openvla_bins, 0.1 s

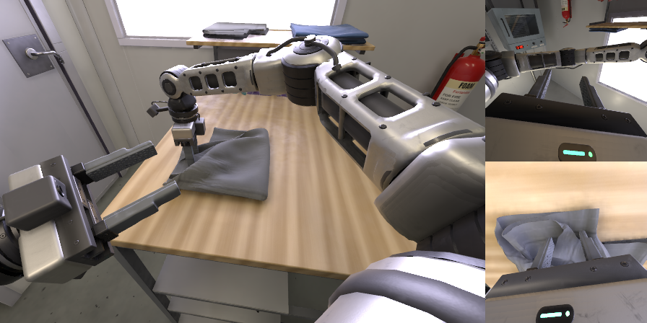R -144 -17 590, 0 77 64, -3 -64 77, 50. L -102 11 240, 81 -45 38, -58 -71 40, 56. Base. Head -34 40. Camera 1192, 0 -77 -64

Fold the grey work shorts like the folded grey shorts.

128 128 128 128 128 128 92 128 128 128 128 128 128 130 128 128 128 128 128
